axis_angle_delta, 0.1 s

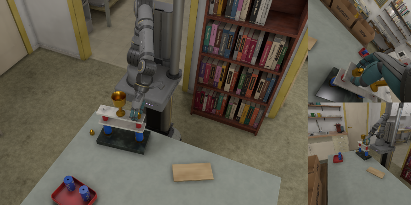R 387 162 1009, 0 0 -100, 100 -6 0, 31, tips 12 18 104, 17 61 105, 3 61 105. Base. Camera 1100 560 1954, -63 -28 -73, -41 91 0

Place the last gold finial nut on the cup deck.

position: 0.0 0.0 0.6; rotation: -0.42 0.23 -0.88 0.1; gripper: 3.3; thumb: 0.0 -0.1 0.0; index: 0.0 0.1 0.0; middle: 0.0 0.2 0.0
